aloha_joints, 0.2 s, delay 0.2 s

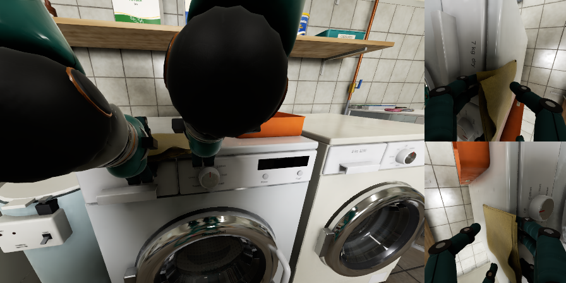R joints 142 22 -131 131 35 -88 -20, 498 -42 28, 90 0 -43, -43 1 -90, 50, tips 0 -34 146, 12 33 147, -12 33 146. L joints 131 32 -128 133 -155 94 151, 500 74 1, 89 1 -45, 45 0 89, 50, tips 0 34 145, 12 -33 146, -12 -33 147. Torso joints 399. Base. Head -10 18. Camera 190 -16 119, 94 -16 -31, -17 -99 0
[2.279, 0.551, -2.239, 2.313, -2.709, 1.637, 2.628, 0.40, 0.000, 0.034, 0.145, 0.012, -0.033, 0.146, -0.012, -0.033, 0.147, 2.485, 0.382, -2.289, 2.286, 0.605, -1.540, -0.358, 0.40, 0.000, -0.034, 0.146, 0.012, 0.033, 0.147, -0.012, 0.033, 0.146, 0.399, 0.000, 0.000, 0.000, -0.173, 0.313]

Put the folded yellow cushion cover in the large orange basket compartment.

[2.302, 0.569, -2.223, 2.340, -2.691, 1.642, 2.617, 0.40, 0.000, 0.034, 0.145, 0.012, -0.033, 0.146, -0.012, -0.033, 0.147, 2.484, 0.382, -2.289, 2.286, 0.605, -1.540, -0.358, 0.40, 0.000, -0.034, 0.145, 0.012, 0.033, 0.146, -0.012, 0.033, 0.146, 0.399, 0.000, 0.000, 0.000, -0.173, 0.313]
